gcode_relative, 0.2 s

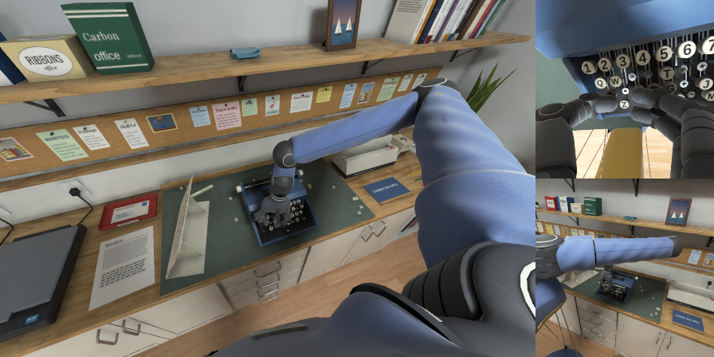R 540 -197 83, 3 13 -99, -24 -96 -13, 18, tips 0 -21 159, 15 19 158, -15 20 160. Base. Head -20 45. Camera 132 -35 802, 66 -24 -71, -34 -94 0

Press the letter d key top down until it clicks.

G91 G1 X0.0 Y0.1 Z-1.4 A0.0 B0.0 C0.0 S19.1
M100 (index) 0.0 1.1 0.7
